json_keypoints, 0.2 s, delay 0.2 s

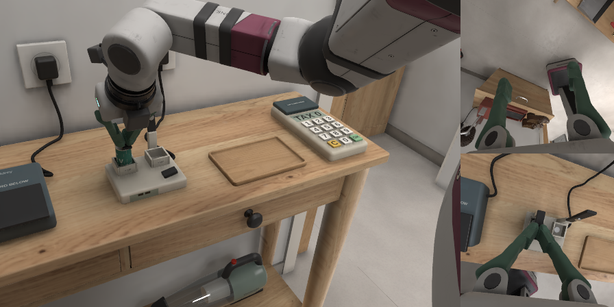R 457 -483 98, 33 -33 -88, -71 -71 0, 0. L 562 212 103, 0 0 -100, 0 -100 0, 100. Camera 156 29 454, 19 -81 -55, -96 -27 7
{"right": {"points": [417.5, -443.3, 204.3, 464.4, -476.3, 98.4, 450.2, -490.4, 98.4]}, "left": {"points": [562.0, 211.9, 222.6, 561.8, 152.0, 102.6, 562.0, 272.0, 102.7]}}

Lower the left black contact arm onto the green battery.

{"right": {"points": [412.5, -444.6, 206.8, 459.5, -477.2, 100.8, 444.9, -491.7, 100.8]}, "left": {"points": [561.9, 212.0, 222.8, 561.7, 152.1, 102.7, 561.9, 272.1, 102.9]}}
